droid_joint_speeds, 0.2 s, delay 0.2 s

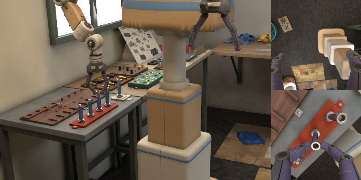R joints 3 74 -80 123 -20 -47 -31, 55 -375 99, -2 0 -100, -69 73 1, 16, tips 0 -17 146, 0 16 147. L joints 117 48 -102 133 -84 19 -95, 294 285 415, 0 0 -100, 0 -100 0, 126, tips 0 75 146, 0 -74 147. Torso joints 732. Base. Camera 1383 713 641, -79 -53 -30, -54 84 -3

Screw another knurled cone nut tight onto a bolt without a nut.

[-0.02, -0.02, 0.07, -0.02, -0.10, 0.01, 1.99, 0.99, 0.000, 0.000, 0.000, 0.000, 0.000, 0.000, -0.01, 0.00, 0.00, 0.00, 0.00, -0.01, 0.00, 0.00, 0.000, 0.000, 0.000, 0.000, 0.000, 0.000, 0.002, 0.000, 0.000, 0.00]
